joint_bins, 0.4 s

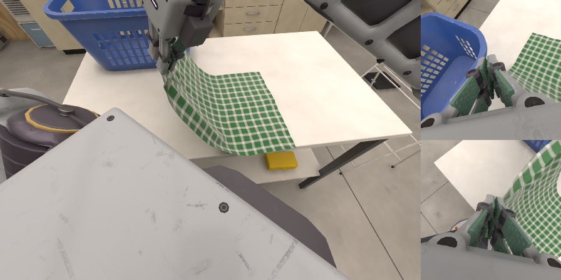R joints 94 -8 -64 102 -90 82 35, 261 300 348, -5 55 -83, 97 -18 -18, 2. L joints 53 113 -37 113 102 -57 11, 517 562 347, 70 1 -71, 0 -100 -1, 2. Torso joints 280. Camera 79 46 531, 42 32 -85, 61 -79 0

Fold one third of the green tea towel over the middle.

120 121 116 130 121 116 135 0 131 142 107 135 129 138 119 1 128
